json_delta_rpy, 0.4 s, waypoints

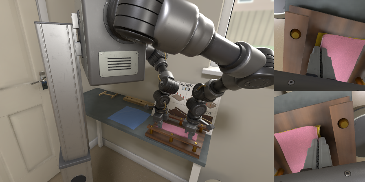R 457 -126 60, 11 7 -99, -82 -55 -13, 2. L 356 20 58, 11 7 -99, 82 56 14, 2. Base. Camera -77 -573 576, 39 85 -37, 91 -40 3

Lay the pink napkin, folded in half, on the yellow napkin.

{"right": {"position": {"x": -0.5, "y": 0.9, "z": 0.3}, "rotation": {"roll": -0.3, "pitch": 0.3, "yaw": 0.0}, "grip": 0.15}, "left": {"position": {"x": 0.5, "y": 0.5, "z": -0.7}, "rotation": {"roll": -0.5, "pitch": 0.4, "yaw": 0.0}, "grip": 0.15}, "base": {"forward": 0.0, "left": 0.0, "turn_left": -0.1}}
